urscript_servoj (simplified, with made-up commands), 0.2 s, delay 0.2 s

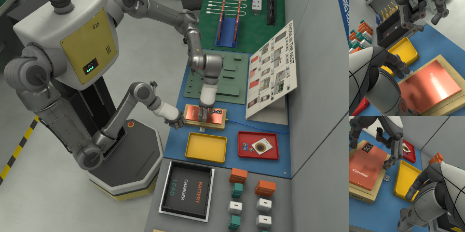R joints 20 12 -68 122 -17 -99 62, 441 42 875, 11 2 -99, 98 15 11, 9, tips 17 33 122, 18 69 123, 7 47 80, -11 43 71. L joints 21 49 -37 122 62 -65 -16, 510 181 857, 0 0 -100, -35 94 0, 76, tips 11 -4 134, 26 -97 135, 7 -96 135, -11 -43 71. Torso joints 777. Base. Camera 821 -462 1860, -34 45 -82, 84 53 -6
right: servoj([0.3566, 0.2038, -1.1832, 2.1222, -0.2939, -1.7220, 1.0898])
right: rq_move(233)
right: set_thumb([0.017, 0.033, 0.122])
right: set_index([0.018, 0.069, 0.123])
right: set_middle([0.007, 0.047, 0.080])
right: set_ring([-0.011, 0.043, 0.071])
left: servoj([0.3647, 0.8536, -0.6461, 2.1353, 1.0777, -1.1312, -0.2739])
left: rq_move(67)
left: set_thumb([0.011, -0.004, 0.134])
left: set_index([0.026, -0.097, 0.135])
left: set_middle([0.007, -0.096, 0.135])
left: set_ring([-0.011, -0.043, 0.071])
set_torso([0.777])
set_base([0.000, 0.000, 0.0000])

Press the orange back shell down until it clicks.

right: set_middle([0.007, 0.048, 0.080])
left: servoj([0.3666, 0.8539, -0.6458, 2.1330, 1.0820, -1.1311, -0.2769])
left: rq_move(93)
left: set_thumb([0.011, -0.009, 0.134])
left: set_index([0.026, -0.091, 0.135])
left: set_middle([0.007, -0.093, 0.135])
left: set_ring([-0.011, -0.044, 0.071])
